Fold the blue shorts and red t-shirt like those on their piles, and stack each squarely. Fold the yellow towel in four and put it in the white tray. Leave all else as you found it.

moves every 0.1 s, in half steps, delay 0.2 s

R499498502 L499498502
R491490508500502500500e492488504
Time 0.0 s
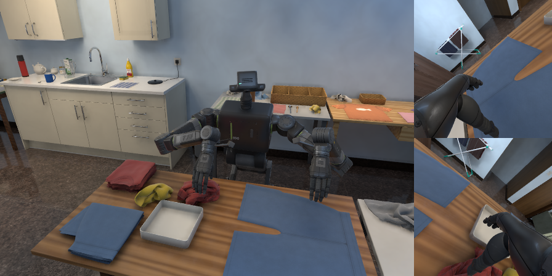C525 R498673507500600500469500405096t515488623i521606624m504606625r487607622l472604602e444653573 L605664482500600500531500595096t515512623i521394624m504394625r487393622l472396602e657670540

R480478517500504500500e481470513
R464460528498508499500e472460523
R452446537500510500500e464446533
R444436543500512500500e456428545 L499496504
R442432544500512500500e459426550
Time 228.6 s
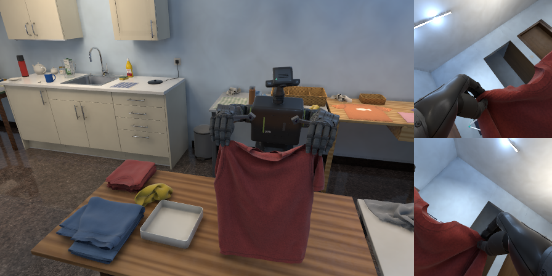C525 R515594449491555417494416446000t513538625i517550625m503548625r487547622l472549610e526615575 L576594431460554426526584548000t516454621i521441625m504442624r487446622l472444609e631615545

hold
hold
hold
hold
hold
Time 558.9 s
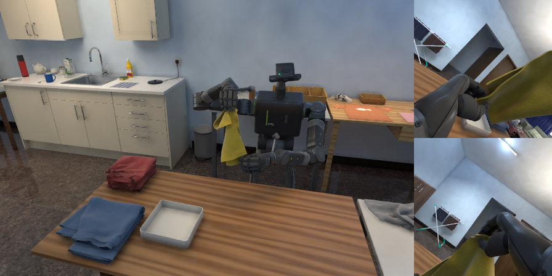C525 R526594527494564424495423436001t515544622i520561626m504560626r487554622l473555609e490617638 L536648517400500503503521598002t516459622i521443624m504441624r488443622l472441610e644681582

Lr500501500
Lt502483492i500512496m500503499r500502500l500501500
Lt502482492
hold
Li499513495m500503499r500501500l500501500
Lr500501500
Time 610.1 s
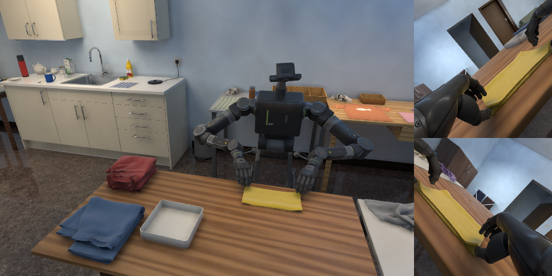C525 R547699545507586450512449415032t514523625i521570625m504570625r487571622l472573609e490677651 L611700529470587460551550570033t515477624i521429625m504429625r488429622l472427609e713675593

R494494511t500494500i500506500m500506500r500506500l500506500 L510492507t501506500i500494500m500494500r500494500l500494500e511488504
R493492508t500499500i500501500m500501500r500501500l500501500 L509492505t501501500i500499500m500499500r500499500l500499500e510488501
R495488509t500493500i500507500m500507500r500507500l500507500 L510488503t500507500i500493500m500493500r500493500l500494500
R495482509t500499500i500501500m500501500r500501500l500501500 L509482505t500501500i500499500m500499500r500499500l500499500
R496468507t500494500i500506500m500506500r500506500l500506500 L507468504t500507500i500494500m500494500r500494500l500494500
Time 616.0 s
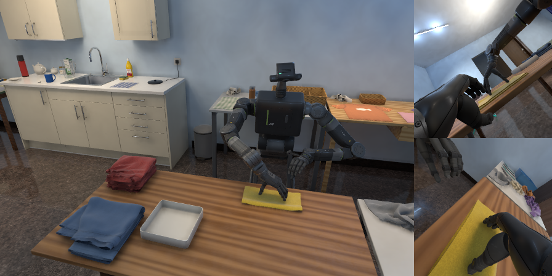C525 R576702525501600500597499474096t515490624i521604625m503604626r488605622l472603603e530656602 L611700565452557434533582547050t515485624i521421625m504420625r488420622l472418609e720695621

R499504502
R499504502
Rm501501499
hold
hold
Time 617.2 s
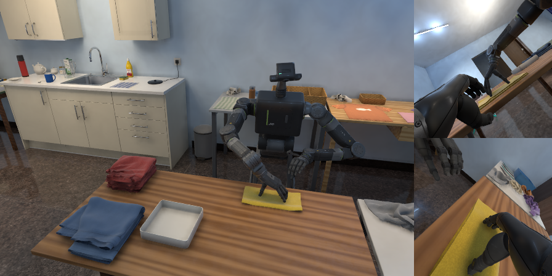C525 R577704525502600499595498470096t514489623i521604625m504605625r488605622l472603603e528657603 L611700565452557434533582547050t515485624i521421625m504420625r488420622l472418609e720695621

R497502501500520500500
R497502501500520500500
R499502502500520500500t502500500m499499500
R499502504501522498500t503501500e479496508
R499502504501522498500i500499500
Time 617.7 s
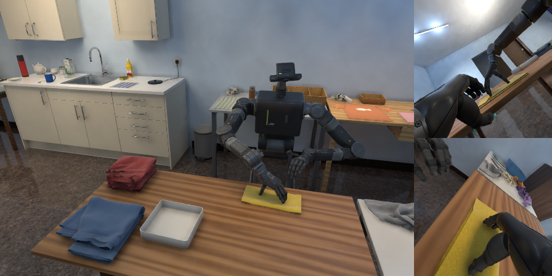C525 R577704525502600498589498455096t513489623i521604625m504605626r488605622l472603603e524658605 L611700565452557434533582547050t515485624i521421625m504420625r488420622l472418609e720695621

R497500501500520500500
R497502501500520500500
R497500501500520500500t503501501i501500500
R497502501500522500500
R499502502500520500500t503501500
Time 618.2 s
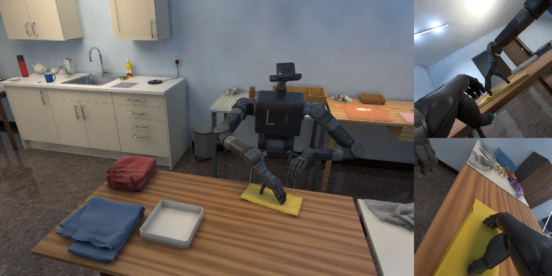C525 R576704525502600498580497441096t515489623i521604625m504605625r488605622l472603603e520657607 L611700565452557434533582547050t515485624i521421625m504420625r488420622l472418609e720695621

R499502502500516500500
R497502501500512500500t502501500
R497502501500508500500m500499499
Rt501501500
Rt501502500i499500500
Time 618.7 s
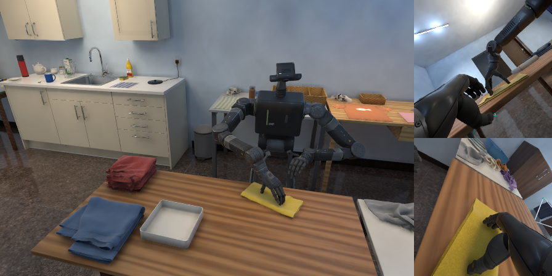C525 R576704524502600498573497431096t516489623i521604625m504604625r488605622l472603603e518656608 L611700565452557434533582547050t515485624i521421625m504420625r488420622l472418609e720695621

R499500504t502504500
Rt502504501i499499500m499499501
Rt501503501i500498500
Ri500497501
Ri500496501
Ri500495501
Ri500495501
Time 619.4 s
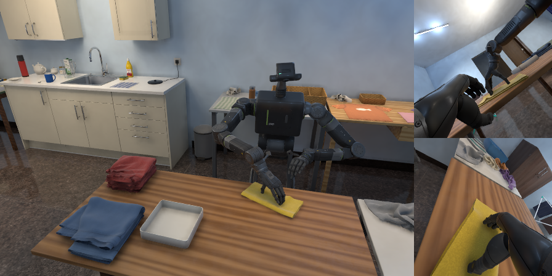C525 R576704525501600498572498431096t516491623i521603625m504604625r488605622l472603603e518656608 L611700565452557434533582547050t515485624i521421625m504420625r488420622l472418609e720695621

Rt500502500i500496501
Ri500496501m501500500
Ri500496501
Ri500495501
hold
Ri500496501m500501500
hold
Ri500496501
Rt499501500
hold
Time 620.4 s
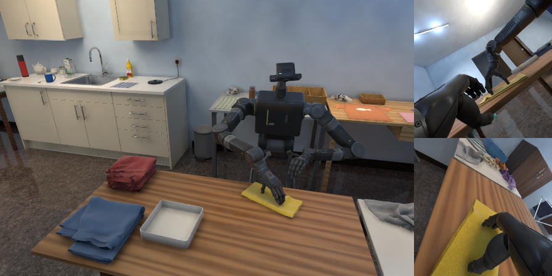C525 R577704525502600498572497431092t515493623i520594627m504604625r488605622l472603603e518656608 L611700565452557434533582547050t515485624i521421625m504420625r488420622l472418609e720695621

Ri500498500
Rm499501500
hold
Ri501499500
hold
hold
Ri500498501
Ri500497501
hold
Ri500498500
hold
Ri500499500
hold
hold
Rt500501500
hold
Rm500501500
hold
hold
hold
hold
Ri501499500
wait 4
Ri500498500
hold
Ri500497501
hold
hold
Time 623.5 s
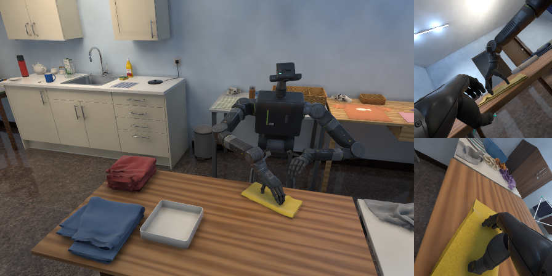C525 R576704525502600498572497431092t516493623i521595626m504605625r488605622l472603603e518656608 L611700565452557434533582547050t515485624i521421625m504420625r488420622l472418609e720695621

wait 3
Ri499498500
Rt499501500i499499500
hold
hold
Rt500502501i500499500m501500500
hold
R497502501500502500500
R497502501500506500500t500501500
R497502501500510500500m499500500
R498502499500514500500
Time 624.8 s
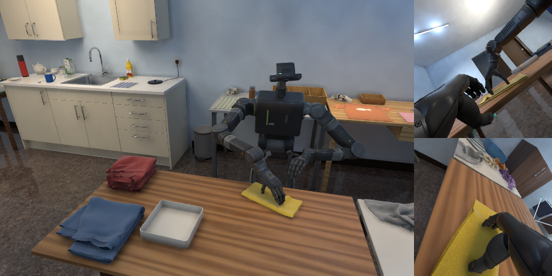C525 R576704524502600498571497430091t515493624i520594627m505604625r488605622l472603603e518656608 L611700565452557434533582547050t515485624i521421625m504420625r488420622l472418609e720695621

R496502499500518500500t501501500
R499502497500520500500i500499500
R499502497500520500500
R499502497500520500500t502500500
R498502499500522500500i500499501
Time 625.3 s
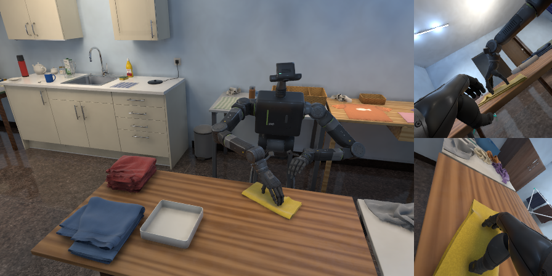C525 R576704524502600498560497420091t514493623i520594627m504604625r488605622l472603603e517656608 L611700565452557434533582547050t515485624i521421625m504420625r488420622l472418609e720695621

R498502499500522500500i500498501e498490499
R498502499500520500500t503501500i500499500
R496502499500520500500
R499502497500522500500i500501499
R499502497500522500500t502501501i500501500
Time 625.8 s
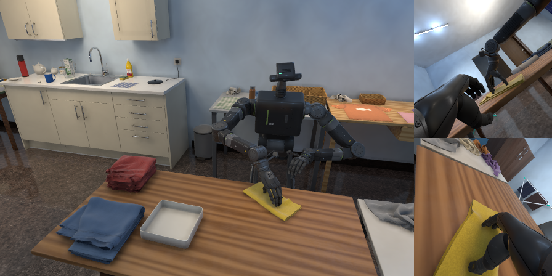C525 R576704523501600497546497411090t515494623i521594627m504604625r488605622l472603603e517654608 L611700565452557434533582546050t515485624i521421625m504420625r488420622l472418609e720695621

R498502499500520500500
R498500499500520500500
R499502502500520500500t503500500
R499502502500522500500
R499502502500522500500
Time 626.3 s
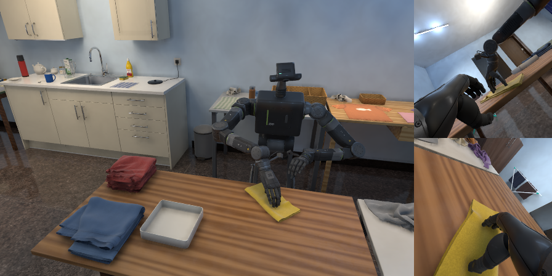C525 R576704522501600497530497405091t516494624i521595627m504604625r488605622l472603603e518653607 L611700565452557434533582547050t515485624i521421625m504420625r488420622l472418609e720695621

R499502502500522500500
R501502504502520501500e506494494
R501502504502520501500
R499502504500520500500
R499500504500522500500
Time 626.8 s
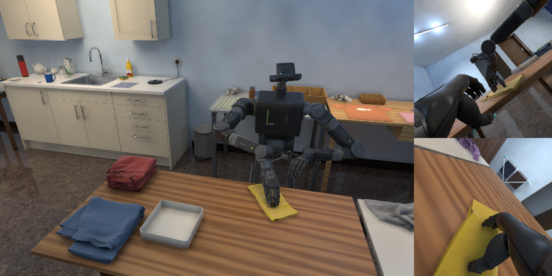C525 R576704522501600498513497401092t517493623i521595627m504605625r488605622l472603603e519653606 L611700565452557434533582547050t515485624i521421625m504420625r488420622l472418609e720695621

R499502504500522500500
R501502504500522500500i499500500
R500502506500520500500
R500502506500520500500
R501502509502520501500
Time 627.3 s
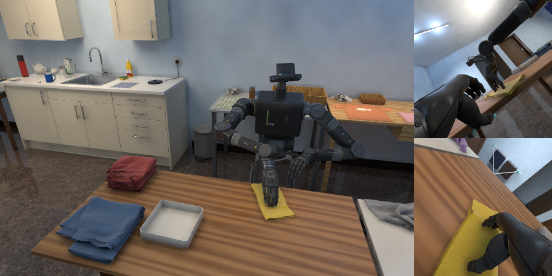C525 R576704522501600497495497400092t517493623i520595627m504605625r488605622l472603603e521653605 L611700565452557434533582547050t515485624i521421625m504420625r488420622l472418609e720695621

R503502509502522501500i500501500
R503502511500522500500
R503502511500520500500
R502502513500518500500
R502502513500514500500i501499500m500499501
